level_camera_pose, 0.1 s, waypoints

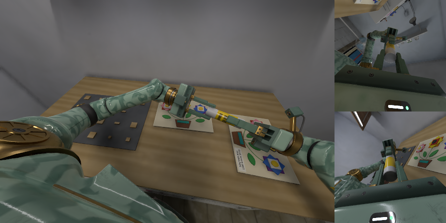R 194 278 211, -85 0 53, 38 70 61, 29. L 138 279 245, 86 0 -51, 36 -71 60, 30. Base. Head 32 49. Camera 483, 0 75 66, 100 0 0
R549570303415500553538570561029 L534570311586500449536429560030 B500500500 E500500

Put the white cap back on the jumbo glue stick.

R549570302415501553538570561019 L534570311586500449536429560020 B500501499 E498500
